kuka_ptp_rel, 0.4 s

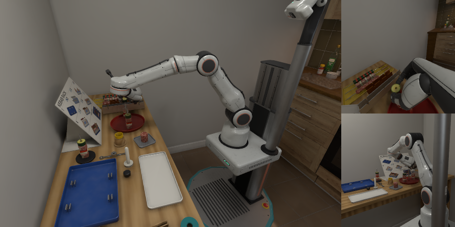R joints 17 31 78 -87 103 135, 601 -410 1002, 27 -64 -72, -92 -38 0, 17, tips 21 40 176, 21 92 178, 10 64 89, -15 61 79, -31 59 72. Torso joints 397. Base. Camera 768 667 1481, -36 -80 -48, -91 40 0

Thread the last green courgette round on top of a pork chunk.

PTP_REL {A1 0.00, A2 2.00, A3 3.04, A4 1.32, A5 -3.96, A6 5.93}
GRIP(1.3)
